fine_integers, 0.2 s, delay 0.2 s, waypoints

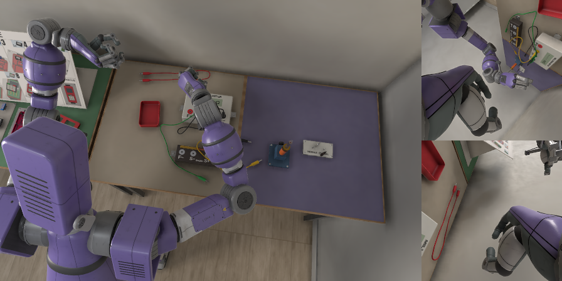R 653 -249 196, 81 -18 -56, 32 93 17, 10, tips 18 29 107, 17 65 108, 7 43 74, -10 40 66. L 627 -33 351, 48 -88 0, 84 46 29, 10, tips 18 -29 107, 18 -65 108, 7 -43 74, -10 -40 66. Base. Camera 121 -371 1068, 33 4 -94, 14 -99 1
65323,-24854,19622,4484,21139,-87,995,1755,2923,10651,1746,6502,10787,661,4333,7396,-990,4031,6624,62662,-3273,35099,10125,12403,-6038,1044,1780,-2860,10660,1751,-6479,10757,655,-4328,7400,-1027,-3994,6582,0,0,0

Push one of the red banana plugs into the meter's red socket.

69376,-11259,9800,11851,25959,5354,984,1751,2896,10589,1740,6503,10781,660,4355,7390,-990,4020,6548,62670,-3258,35077,10124,12401,-6043,1104,1778,-2794,10673,1723,-6505,10791,653,-4340,7396,-1028,-3993,6592,-27,-34,9
